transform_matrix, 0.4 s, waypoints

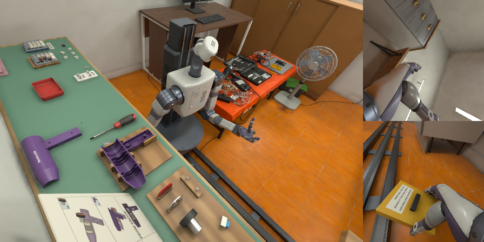R 402 -219 114, 10 39 -92, 88 -47 -10, 96, tips 16 -10 124, 21 106 124, 3 105 125, -13 106 122, -28 100 104. L 505 117 674, 9 -7 99, -70 71 12, 96, tips 15 24 116, 21 -118 117, 4 -118 118, -13 -119 114, -29 -115 94. Base. Camera 649 -745 1399, -44 53 -73, 65 74 14
right matrix: 0.473 0.875 0.103 0.402 0.791 -0.473 0.389 -0.219 0.389 -0.103 -0.915 0.114; gripper: 0.096; thumb: 0.016 -0.010 0.124; index: 0.021 0.106 0.124; middle: 0.003 0.105 0.125; ring: -0.013 0.106 0.122; little: -0.028 0.100 0.104
left matrix: 0.709 -0.699 0.093 0.505 0.705 0.706 -0.070 0.117 -0.017 0.115 0.993 0.674; gripper: 0.096; thumb: 0.015 0.024 0.116; index: 0.021 -0.118 0.117; middle: 0.004 -0.118 0.118; ring: -0.013 -0.119 0.114; little: -0.029 -0.115 0.094
base: 0.000 0.000 0.000

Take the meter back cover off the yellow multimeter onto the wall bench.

right matrix: 0.472 0.875 0.104 0.402 0.789 -0.472 0.392 -0.219 0.392 -0.103 -0.914 0.119; gripper: 0.085; thumb: 0.015 0.050 0.121; index: 0.020 0.070 0.128; middle: 0.004 0.084 0.126; ring: -0.012 0.097 0.124; little: -0.028 0.100 0.105
left matrix: 0.709 -0.699 0.093 0.505 0.705 0.706 -0.070 0.117 -0.017 0.115 0.993 0.679; ring: -0.013 -0.118 0.115
